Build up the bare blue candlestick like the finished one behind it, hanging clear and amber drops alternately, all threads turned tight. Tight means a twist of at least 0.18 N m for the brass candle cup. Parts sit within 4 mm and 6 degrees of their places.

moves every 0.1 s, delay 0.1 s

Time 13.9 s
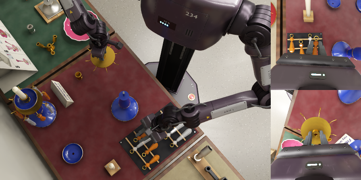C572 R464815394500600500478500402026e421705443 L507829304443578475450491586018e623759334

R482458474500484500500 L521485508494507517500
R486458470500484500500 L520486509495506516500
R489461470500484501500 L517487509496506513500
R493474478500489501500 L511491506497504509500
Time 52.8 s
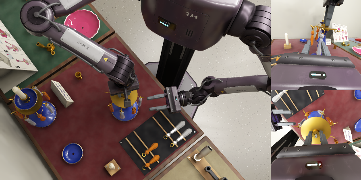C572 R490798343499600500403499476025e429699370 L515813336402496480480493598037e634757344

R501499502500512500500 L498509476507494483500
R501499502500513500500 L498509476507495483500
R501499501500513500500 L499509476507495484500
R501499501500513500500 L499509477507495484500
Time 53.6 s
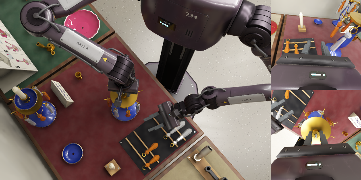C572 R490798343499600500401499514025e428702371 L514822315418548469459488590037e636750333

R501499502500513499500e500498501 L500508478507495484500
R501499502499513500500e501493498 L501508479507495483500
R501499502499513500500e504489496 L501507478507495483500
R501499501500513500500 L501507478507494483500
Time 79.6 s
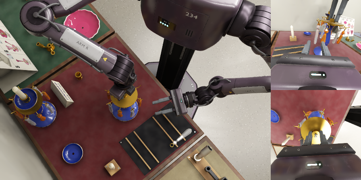C572 R490798344499600500562501579025e428701371 L522816332404513476474491596037e639751341

R501499501499513500500 L513509481507495484500
R501499501499513500500 L514509482507495484500
R501499501500513500500e501496498 L515509482506495484500
R501499501500513500500e501490496 L515509482506495484500
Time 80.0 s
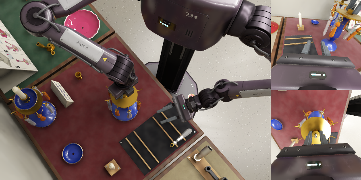C572 R490798344499600500576501565025e428702371 L528821324413539471465489593037e644744336

R501499501500512500500 L514509482507495484500
R501499501500512500500 L515509482507495483500
R501499501499513500500e498501501 L515509482506495483500
R501499501499513500500 L515509483506495484500
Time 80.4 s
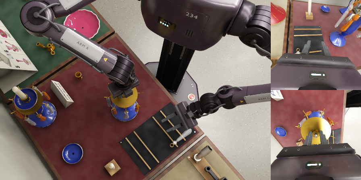C572 R490798344499600500587500549025e428700370 L535825315428563470455490589037e646738332

R501499501500513500500 L515509483507495484500
R501499501500512500500 L516509483507495484500
R501499501499511500500 L516508483506495483500
R501499501499507500500 L515511486506495483500
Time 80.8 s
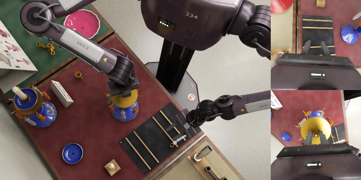C572 R490798344499600500595501532025e428701370 L541829307448581473446493584037e646735328

L513514488507495484500
L510517492506495486500
L507517497504496488500
L504511501502498493500
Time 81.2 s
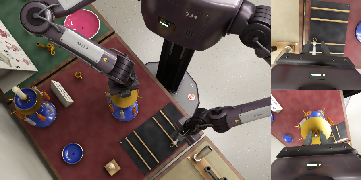C572 R490798344499600500596501527025e428701371 L546836302469592477439499579037e640738324

hold
hold
hold
hold
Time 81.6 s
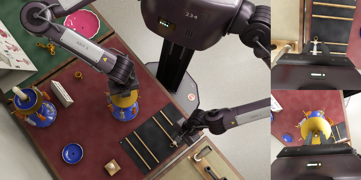C572 R490798344499600500596501527025e428701371 L547838302474594478438501578037e638741323

L500514501501500500500
L500527501
L501526501
L501519501
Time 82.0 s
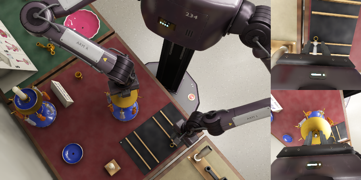C572 R490798344499600500596501527025e428701371 L547845302474594479438500578037e636743324

L501510502
hold
hold
L500499500500500501464
hold
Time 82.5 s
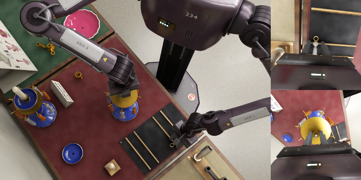C572 R490798344499600500596501528025e428701371 L547849302474594479438500578037e634745325

L501500501
hold
hold
hold
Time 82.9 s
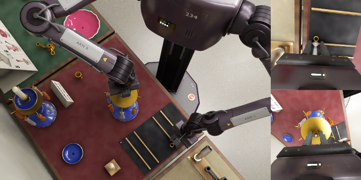C572 R490798344499600500596501528025e428701371 L547849302473594479438499578024e634745325

hold
hold
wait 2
L499482502499500501500
L498466504498501503500
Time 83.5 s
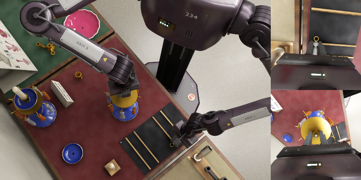C572 R490798344499600500596501528025e428701371 L547848302473594479438499578018e634745325

L494463509496503508500
L489468515495505513500
L487475517494505516500
L487481517493505517500
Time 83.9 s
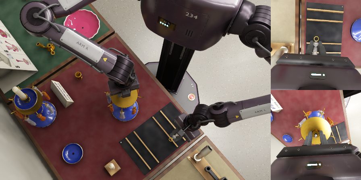C572 R490798344499600500596501528025e428701371 L543833307458587475442496582018e642738325

L488484518493506516500
L489485518493506516500
L488484517493506517500
L488484517493505517500
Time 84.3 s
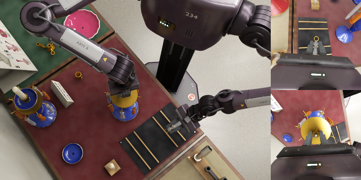C572 R490798344499600500596501528025e428701371 L538827314436572472451491587018e646735329

L489485518494505516500
L489484519494506516500
L488484519493506516500
L489484519493505516500
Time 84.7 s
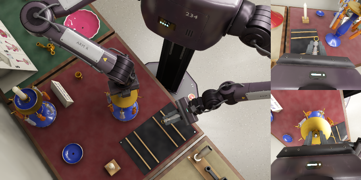C572 R490798344499600500596501528025e428701371 L533820322418551472462489592018e648736333

L490484519494505516500
L490484519493506516500
L490483519493506516500
L490483519494506517500
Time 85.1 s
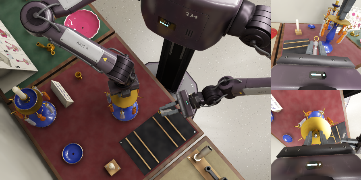C572 R490798344499600500596501528025e428701371 L528813330407526475472491596018e646741336

L490484519494506517500
L490484519493506516500
L487484518493505516500
L483486516494505516500
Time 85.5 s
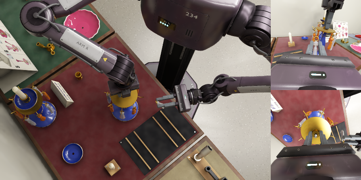C572 R490798344499600500596501528025e428701371 L523806338402500483483495598018e643747339

L477490510495505513500
L475493504495504510500
L484496501497502506500
hold
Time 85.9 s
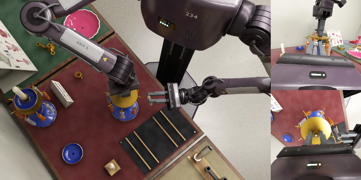C572 R490798344499600500596501528025e428701371 L513802341402480490489500599018e634755341

L501500501
hold
hold
hold
L495502501500506502500
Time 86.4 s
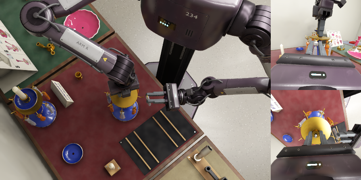C572 R490798344499600500596501528025e428701371 L513802341403480490490500599018e633756341

L490504502500511504500
L487506502500512505500
L487507503500511506500
L490507502500509505500
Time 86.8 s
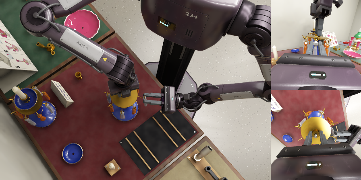C572 R490798344499600500596501528025e428701371 L509804341403475502502500600018e628758338

R500499501500501500525 L494507502500506504519
L497504502
R501499501500500500500
hold
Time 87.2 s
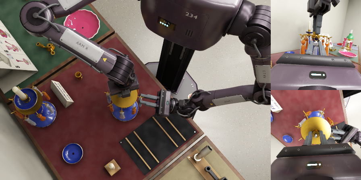C572 R490798344500600500596500527025e428701371 L506806342406469511512500599018e621762338

hold
hold
hold
hold
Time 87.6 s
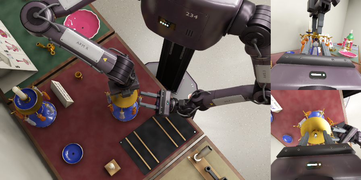C572 R490798344500600500596500527050e428701371 L506806342406469511512500599037e621762338

hold
hold
R500500501500477500500e501494498 L516506496499500495500
R500500501500454500500 L529512490499500490514
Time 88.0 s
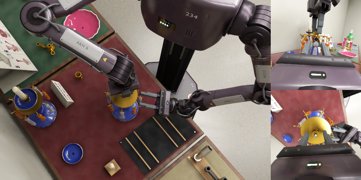C572 R490798344500600500596500527050e428701371 L506806342405469511512500599037e621762338

R501499501500447500500e502490496 L526512479499499486500
R502496501500450500540 L513509469499499483500
R500481501500465501540 L503506461498499481500
R496468501501481502540 L497504459498499480500
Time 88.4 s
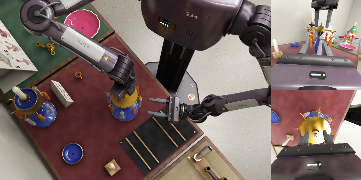C572 R490797344500600500554500584050e429697370 L515811333401489510510499599051e631753331

R487469498501486503540e501471504 L494504461499499481500
R476478494501484504540e501468507 L492504462499499481500
R468492491501482504538e497478511 L490503464498499482500
R462504488501482504500 L489502467498500483500
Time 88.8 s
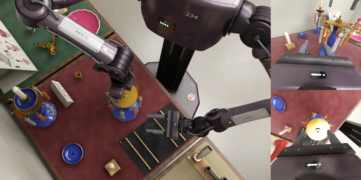C572 R485785342495600501528501596086e429685372 L513814314402519509508498600051e633743321

R461510486500482504500 L490502474499500486500
R462512485500481504500 L491502480499499490500
R465515484500481504500e495508505 L490502481499499489500
R468516483499482504500 L487502476499500486500
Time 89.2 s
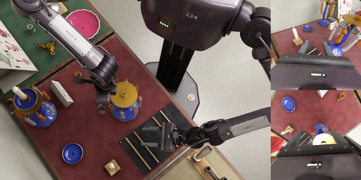C572 R468789335489599500500500600110e426684377 L509815302408539507507498600051e630739314

R473516483499484504500 L481502472499500484500
R478514484499486504500e500510497 L478503470498499482500
R483512486499488503500e500512497 L476503470498499481500
R486512488499489502500e498513500 L474502472498499480500
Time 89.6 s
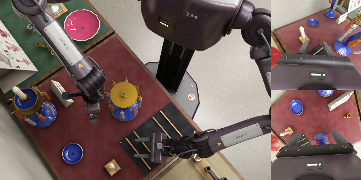C572 R456796328484599496476500597110e425688377 L501816290420559506506499600051e619736306

R484516484498487503500e499517498 L473502474498499480500
R480521480498485504500e502516494 L474505476498499481500
R480524476498483504500e504516492 L477511483499499484500
R482525474497481503500e503518494 L481517491499499488500
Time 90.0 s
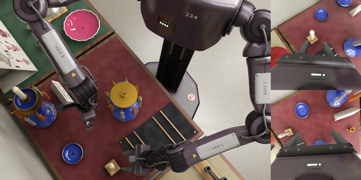C572 R448804320482598491457500590110e425694376 L489818277440580503505500600051e597733298

R484526474497481503500e504519493 L491513497499499493500
R486526474497481504500e505520492
R488527473496481504500e507525492
R489528473496482503500e509522490
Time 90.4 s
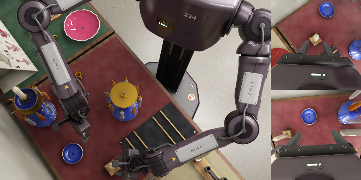C572 R440816308481596482433501574110e427702373 L483823274450587502503500600051e583732298

R489528472496482503500e511523489
R489529473497482503500e513527490
R493531479497484502500e514528491
R496529486497487501500e513527494
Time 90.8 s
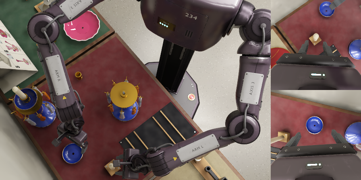C572 R434829296482595473415500553110e431713369 L484823274450587502503500600051e584733298

R499517494498493501500e509519497
hold
hold
hold
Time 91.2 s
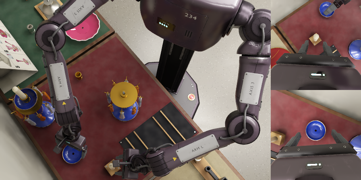C572 R433837291485594468409500542110e434719368 L484823274450587502503500600051e584732298

hold
hold
R500510499
R500520498
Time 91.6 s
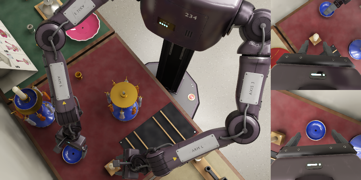C572 R433837291485593468410500543110e434720368 L484823274450587502503500600051e584733298

R501523498
R500521497
R500517498 L501499501
R500512499
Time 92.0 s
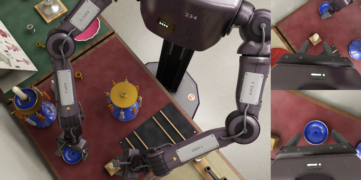C572 R432848290485594468410500543110e440727365 L484823274450587502503500600051e584733298

R500506500
hold
hold
R501498501500500500460
R501498501500500500460
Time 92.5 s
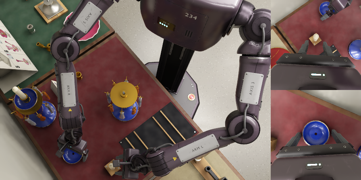C572 R432851289485594468409500543110e443730364 L484823274450587502503500600051e584733298

R501498501500500500460
hold
R500499501500500500460
R501499501500500500490
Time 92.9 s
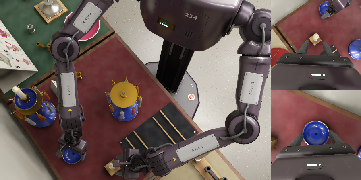C572 R432850289485594468409500543089e443730364 L484823274450587502503500600051e584733298

R501499501500500500490
R501499501500500500490
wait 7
R502499502
hold
hold
hold
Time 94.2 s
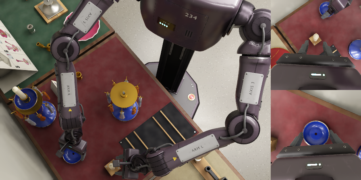C572 R432850289485594468410500543089e443730364 L484823274450587502503500600051e584733298

R502480502500499500500
R503462504500497500500
R504452507499492500500
R509451513500487500500
